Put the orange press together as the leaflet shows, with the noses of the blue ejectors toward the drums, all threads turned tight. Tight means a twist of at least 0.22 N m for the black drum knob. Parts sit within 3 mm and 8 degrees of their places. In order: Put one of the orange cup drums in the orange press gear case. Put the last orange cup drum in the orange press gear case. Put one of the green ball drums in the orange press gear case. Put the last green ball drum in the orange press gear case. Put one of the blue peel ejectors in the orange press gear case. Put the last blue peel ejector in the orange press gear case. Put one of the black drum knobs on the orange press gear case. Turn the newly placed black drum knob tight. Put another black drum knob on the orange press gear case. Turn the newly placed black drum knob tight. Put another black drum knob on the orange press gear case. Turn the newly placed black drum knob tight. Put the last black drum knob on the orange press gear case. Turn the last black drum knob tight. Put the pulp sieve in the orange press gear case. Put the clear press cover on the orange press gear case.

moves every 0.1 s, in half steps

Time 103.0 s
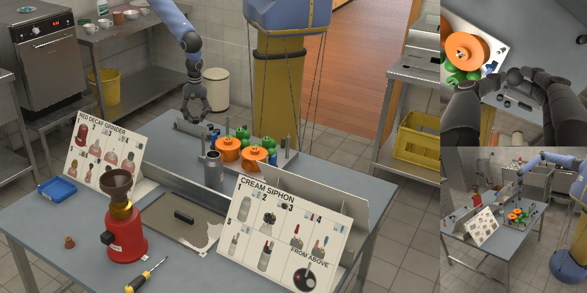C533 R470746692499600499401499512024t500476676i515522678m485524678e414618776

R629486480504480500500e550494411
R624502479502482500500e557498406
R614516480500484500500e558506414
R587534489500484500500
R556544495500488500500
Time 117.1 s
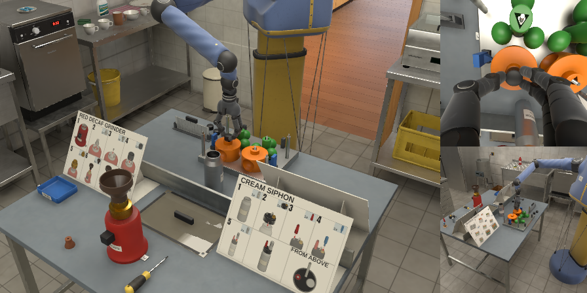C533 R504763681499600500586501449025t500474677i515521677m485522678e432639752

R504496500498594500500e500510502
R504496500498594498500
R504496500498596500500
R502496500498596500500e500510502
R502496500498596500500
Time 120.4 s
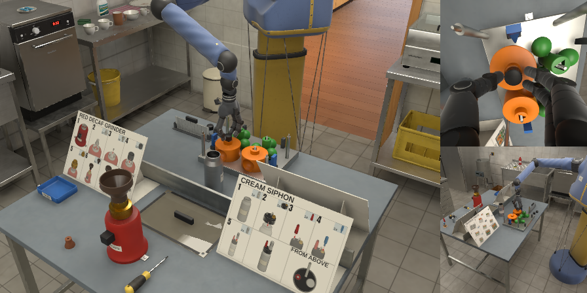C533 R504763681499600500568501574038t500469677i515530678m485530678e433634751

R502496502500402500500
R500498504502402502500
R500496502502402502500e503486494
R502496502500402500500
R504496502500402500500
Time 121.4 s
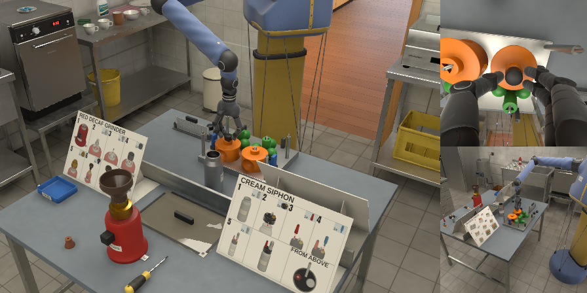C533 R504763681499600499410500545038t500469677i515530678m485530678e434628748

R502496504502402500500e507488491
R500496502500402500500
R502496502500402500500
R502498504500418500500
R502496502500456500500
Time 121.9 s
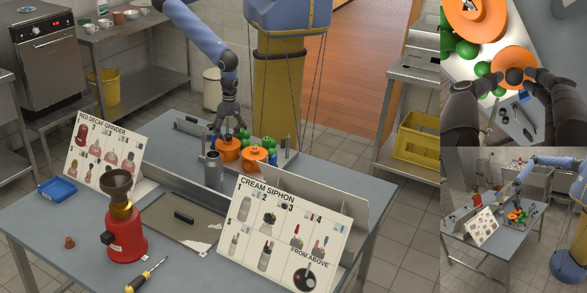C533 R505763681499600499409499459038t500469677i515530678m485530678e435625747

hold
hold
Rt500503500i500498500m500498500
Rt500505500i500491500m500495500
Rt500505500
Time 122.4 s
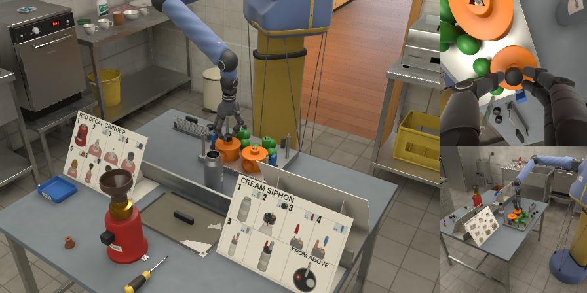C533 R504763681499600499411499454034t500471677i515527678m485528678e435625747

R502496504500502500500t500505500i500496500m500495500
Rt500499500i500497500m500495500
R500498502500508500500i500501500
R500498502500540500500t500509497i500494498m500495498
R502496504500576500500t500518494i500489497m500491497e500506500
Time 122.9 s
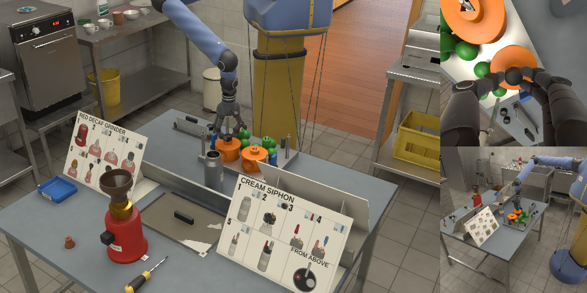C533 R504763681500600500403500474027t500473677i515523678m485523678e434626748

R502496502498592500500t500519493i500487496m500491496
R502496502498594500500t500519493i500486495m500489496
R502494502498596500500t500521492i500484494m500487495
R500494502498596500500
R500496504500596500500t500520493i500485495m500488496e500512502
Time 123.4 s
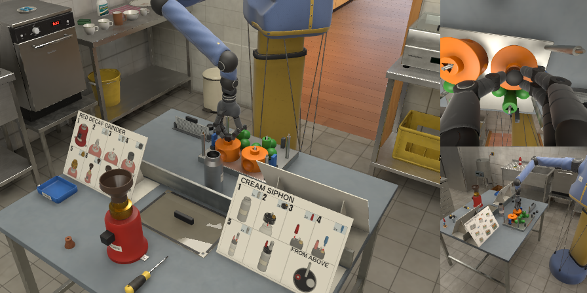C533 R504763681499600499420500560025t500475676i515522677m485522677e434629749

R500496504500594500500
R502494504498594500500
R502494504498596500500e500514502
R500496504498594500500
R502496504498594500500t500519493i500486495m500489496
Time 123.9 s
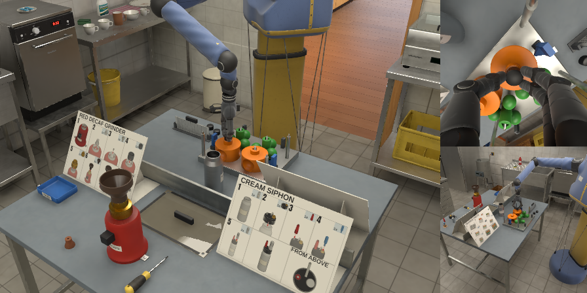C533 R504763681499600499497501600025t500475676i515522678m485522677e433632750

R503494506500596500500t500518493e502510500
R502496504500594500500
R502496504498594500500m500490497
R502494504498594500500
R502494504498596500500e500512502
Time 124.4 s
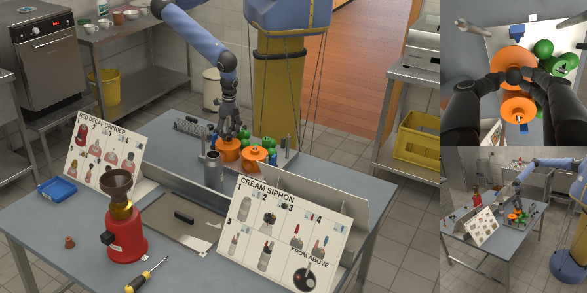C533 R504763681499600499576501565025t500474676i515522677m485522677e433635751

R502496504498596500500
R504496503498594500500
R504494503500594500500e500510502
R504494503500596500500
R504496503498596500500
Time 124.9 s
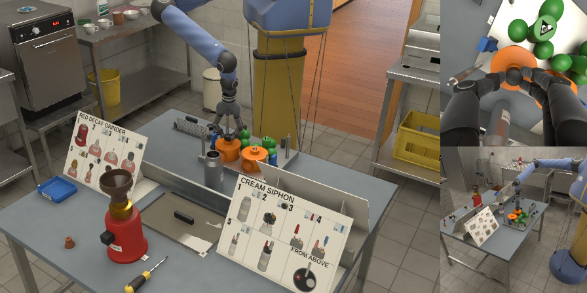C533 R504763681499600500598501481025t500474676i515522677m485522677e432638752

R504496503498596500500e500510502
R504494502498594500500
R504494502498594500500
R504496502498594500500e500508502
R504496502498594500500
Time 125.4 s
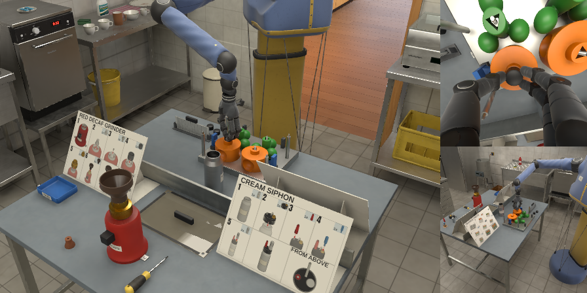C533 R504764681499600500547500412025t500474676i515522677m485522677e432640753

R504494502498596500500
R504494502498594500500
R502496502498594500500e500508502
R502496502498592500500
R502494500498562500500
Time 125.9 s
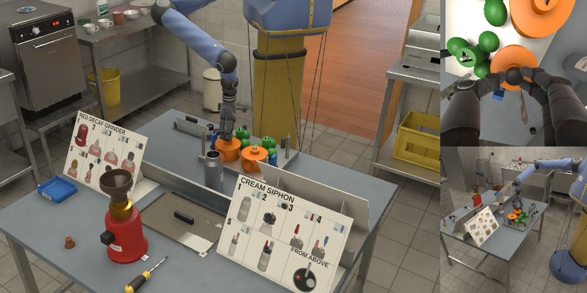C533 R504764681499600500464499407025t500475676i515522677m485522677e432643754

R502494500500526500500
hold
hold
Rt500511496i500492497m500494498
R502494502498496500500t500502500i500499500m500499500
R502494502498490500500t500499500i500501500m500501500
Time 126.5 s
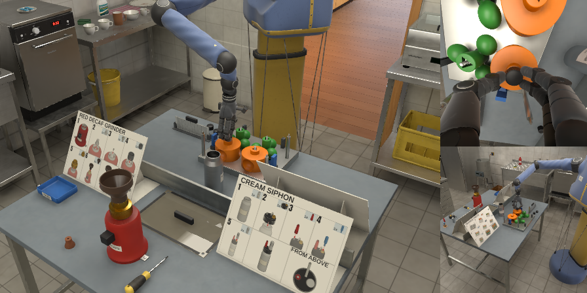C533 R504763681499600499460499408027t500473677i515523678m485523678e432643754

R502496502500480500500t500498500i500502500m500503500
R502496502502450500500t500497500i500503500m500504500
R502496502502418500500t500497500i500504500m500504500e500488496
R502496502500406500500t500497500i500503500
R500496502500404500500i500503500m500502500
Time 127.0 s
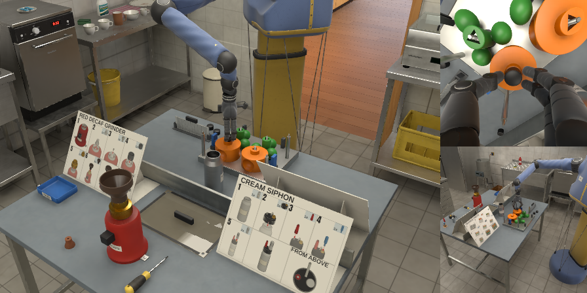C533 R505763681499600499513499401035t500469677i515527678m485527678e432641753

R500496504502404500500i500502500m500502500
R500498504502404500500i500502500
R502498502500404502500e503490494
R502496502500404502500i500501500
R502496502502404500500m500501500
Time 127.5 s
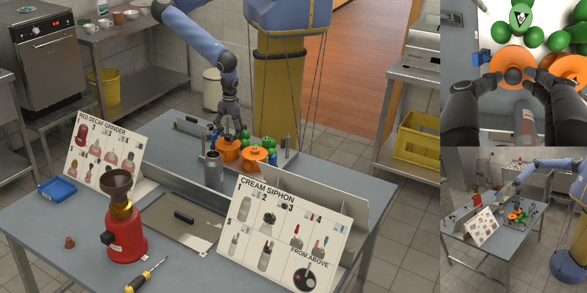C533 R504763681499600499586500449038t500468677i515529678m485529678e432639752

R500498504502404500500
R502496502500404500500e503488494
R502496502500404500500
R502496502502404500500
R500496504502404502500
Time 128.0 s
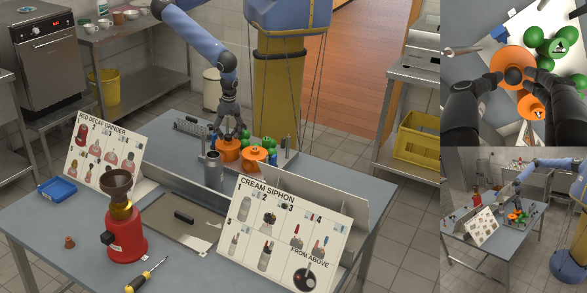C533 R504763681500600500593500537039t500468677i515529678m485530678e433636751

R502496502500404502500e503490494
R502496502500404500500
R502496504502404500500
R502496504502404500500e502488496
R502498502500404500500
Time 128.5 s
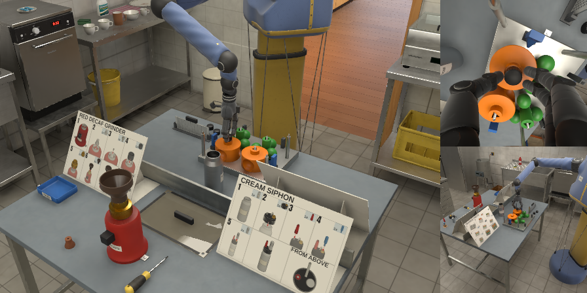C533 R504763681499600500519500598039t500468677i515529678m485530678e433633750

R502496502500404500500
R500496504502406500500
R502496502502404500500e505490493
R502498502500404500500
R502496502500404500500
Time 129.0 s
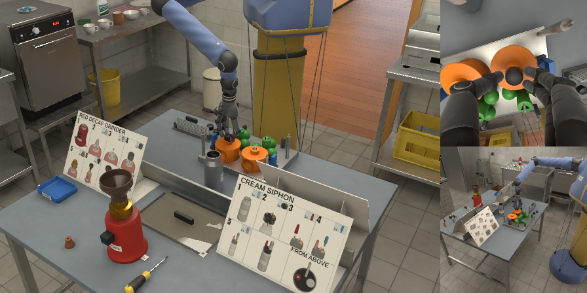C533 R504763681499600500435500576039t500468677i515529678m485530678e434630749

R502496504500404500500e502488496
R502496504500404500500
R502496502500404500500
R500496502502422502500
R500496502500458502500
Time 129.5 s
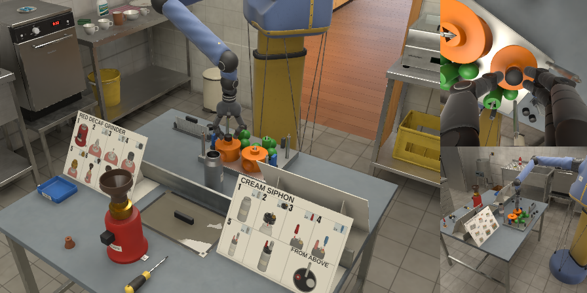C533 R504763681499600500400499505039t500468677i515529678m485530678e434627748

R502496502500490500500
hold
hold
Rt500508500i500493500m500493500
Rt500503499i500499500m500500501
R502498504500502500500t500507498i500495499m500496499
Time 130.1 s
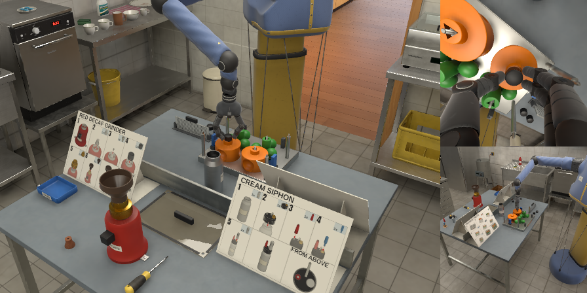C533 R504763681499600500400499504033t500472677i515527678m485527678e434627748

Rt500513495i500490497m500490497
Rt500521492i500484495m500484495
R500496502500508500500t500521492i500485495m500485495
R500494502498542500500i500485495e500500500
R500494502498578500500t500520492
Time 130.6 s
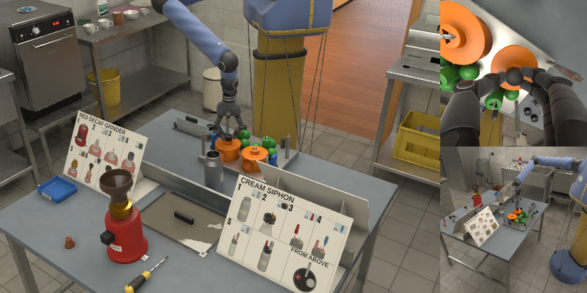C533 R505764681499600500402499518025t500475675i515523677m485523677e434627748

R500494502498594500500
R500494504498596500500
R500496504498596500500
R500494504500598500500e502510500
R501494506500596500500
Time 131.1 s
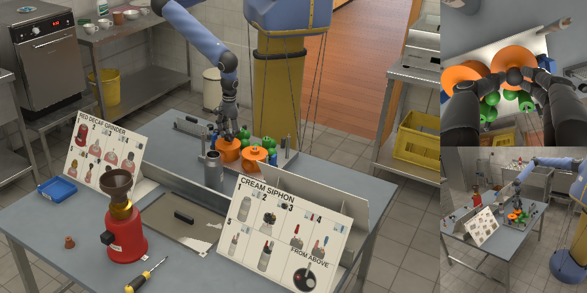C533 R504764681499600499445500583025t500475675i515523677m485523677e434631749

R503496506498596500500
R503494506498596500500
R503494506498596500500e500512502
R503496506498596500500
R505496505498596500500
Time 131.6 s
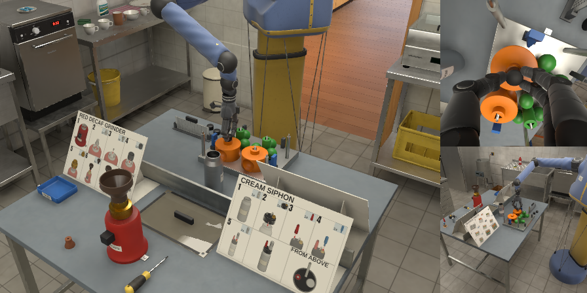C533 R504764681499600499541501591025t500475676i515522677m485523676e433634750

R505494505500596500500e500512502
R504494503500596500500
R504496503498596500500
R504494503498594500500e498512504
R504494503498596500500
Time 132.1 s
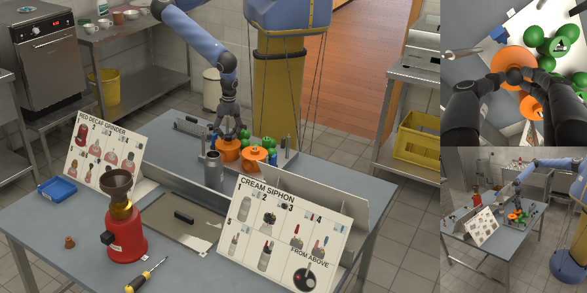C533 R504764681499600500597501525025t500475676i515522677m485522676e432637752

R504496503498588500500
R506494503498572500500e500504500
R506494501498560500500
R506494501498556500500
R506494501500546500500
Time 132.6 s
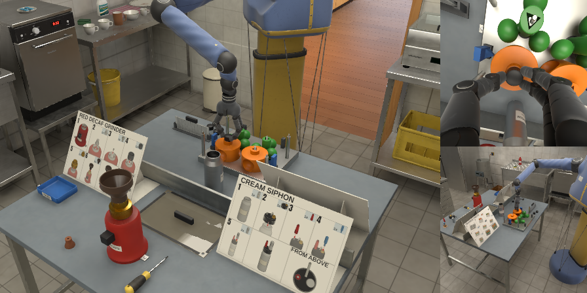C533 R504764681499600499591501459025t500475676i515522677m485522676e432639752

R506494501500524500500
hold
hold
R502496502
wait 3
R500496502500500500500
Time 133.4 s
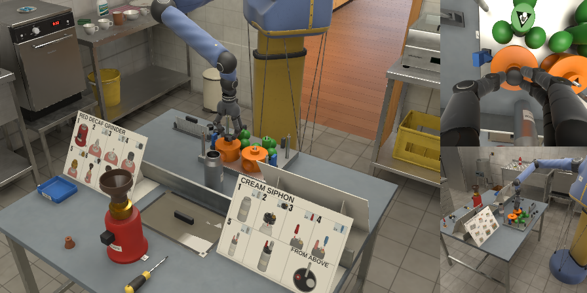C533 R504764681499600500587501450025t500475676i515522677m485522676e432639752

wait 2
R502496502
hold
Rt500511496i500493498m500494498
R504494502500504500500t500501500i500499500m500499500
R506494501t500498500i500501500m500501500
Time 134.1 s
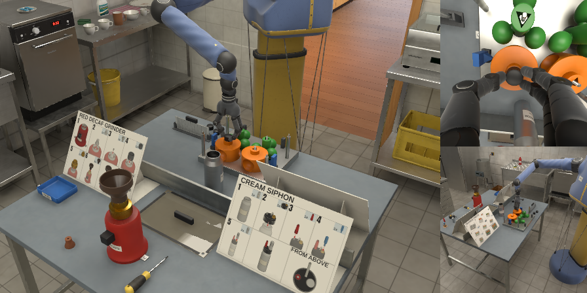C533 R504764681499600500587500450027t500473676i515523677m485523677e432639752

Rt500498500i500503500m500503500
Rt500498499i500504500m500504500
R502494504t500493499i500509500m500509500
R502482504t500487500i500513501m500513501
R500462502i500512501
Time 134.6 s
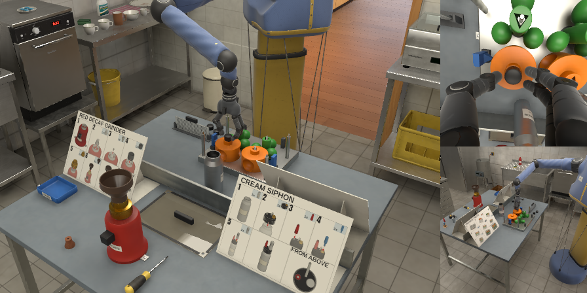C533 R504761681499600500586501450048t500463676i515534678m485534677e432639752

R497442510500496500500t500494501m500508501
R495428527500488500500
R489430556500480500500
R476446587500476500500i500501500
R469466611502474500500e443472579
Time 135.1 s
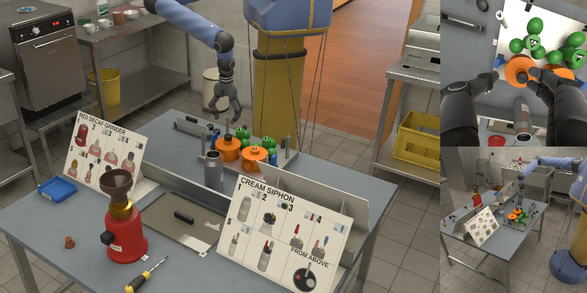C533 R500746695499600498593500464057t500459677i515539678m485539678e423632763

R466482621502472500500
R467492623502472500500
R467498623504472500500
R467498623504472500500
R465500623502472500500
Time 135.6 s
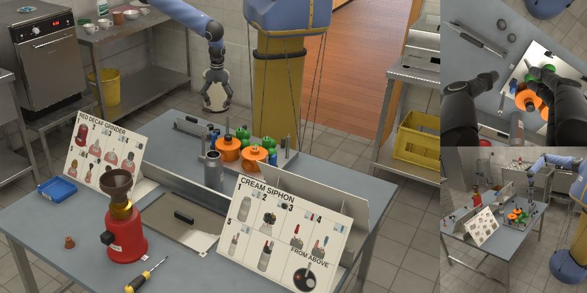C533 R491744724499600499599501487057t500459677i515539678m485539678e410626787

R467510623502472498500
R466526621502472498500
R470550604502472500500
R476578585502472500500
R485596558502472500500
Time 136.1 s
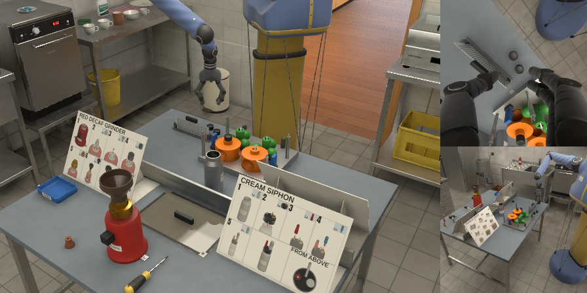C533 R482759755500600500599500516057t500459677i515539678m485539678e403621808

R490604535500474500500
R496596517500478498500
R499580508500482498500
R500558504498488500500
R502538504498492500500
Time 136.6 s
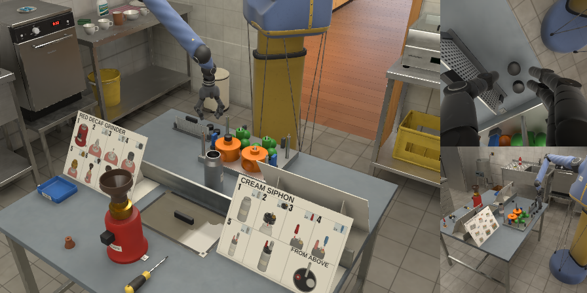C533 R481781758500600500595500533057t500459677i515539678m485539678e405628802

R500520502
R502506502
hold
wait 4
R502498500
hold
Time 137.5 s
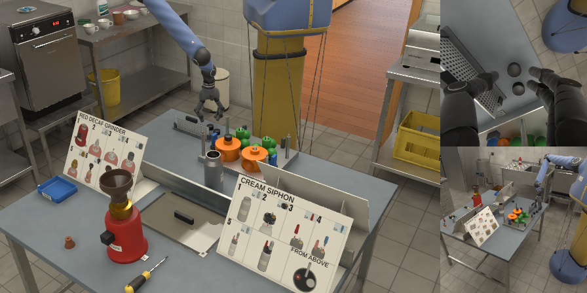C533 R481783758500600500594500534057t500459677i515539678m485539678e405629801

hold
hold
R502512502t500505500i500495500m500495500e501500492
R502528500e506510483
R502536500t500505500i500495500e508516481
R500536504t500505500i500495500m500495500e506516485
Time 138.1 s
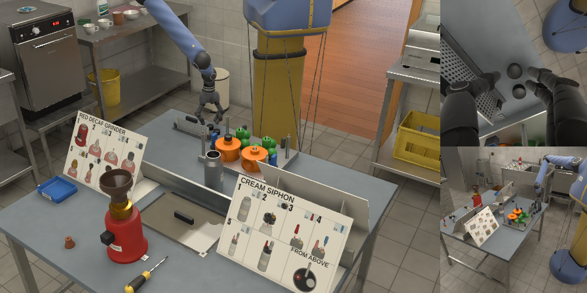C533 R481789757500600500594500534049t500464677i515535678m485535678e406632797

R500530504t500505500i500495500m500495500e505510487
R502520502t500505500i500495500
R502508504t500505500i500495500m500496500
Rt500505500i500495500m500496500
Rt500505500i500495500m500496500
